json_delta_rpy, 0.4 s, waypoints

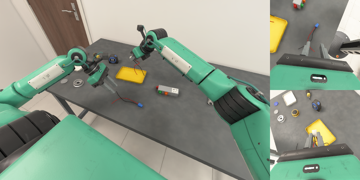R 619 361 968, 15 65 -75, 97 -24 -1, 15. L 405 347 917, 22 -55 -81, -92 -38 1, 36. Camera 122 46 1336, 58 35 -73, 52 -85 0

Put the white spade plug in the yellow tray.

{"right": {"position": {"x": 6.0, "y": 11.7, "z": -88.2}, "rotation": {"roll": 2.0, "pitch": -0.7, "yaw": -2.0}, "grip": 0.06}, "left": {"position": {"x": 0.8, "y": -0.6, "z": 0.0}}}
